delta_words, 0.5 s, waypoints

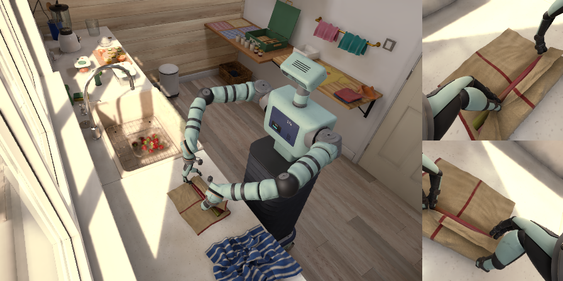R -19 1098 921, 58 81 11, -74 58 -34, 51, tips 13 8 105, 18 71 105, 4 71 105. L 63 1121 788, 38 74 55, 72 -61 33, 0, tips 12 -36 105, 17 -45 106, 4 -41 105. Base. Camera 2063, 4 67 74, 100 -6 0

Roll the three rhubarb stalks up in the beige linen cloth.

R right 0 tipaway 0 close 1t500500500i500501500m500499500 L down 1 away 1 tipaway 0t504474489i499518493m500507496 B500500500
